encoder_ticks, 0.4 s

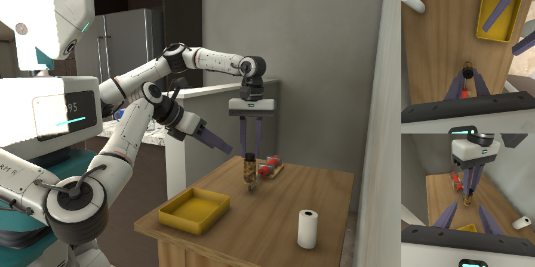R joints 68 1 -63 106 -144 79 39, 472 192 175, 53 61 -58, 76 -66 0, 64. L joints -56 147 49 73 -57 81 119, 550 279 133, 0 0 -100, -100 -4 0, 29. Torso joints 323. Base. Camera 641 -568 391, -27 94 -22, 96 28 -2
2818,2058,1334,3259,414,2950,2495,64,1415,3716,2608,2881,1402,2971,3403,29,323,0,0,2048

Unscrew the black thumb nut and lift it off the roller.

2818,2058,1334,3259,415,2951,2495,64,1421,3718,2601,2882,1409,2968,3875,39,322,0,0,2048
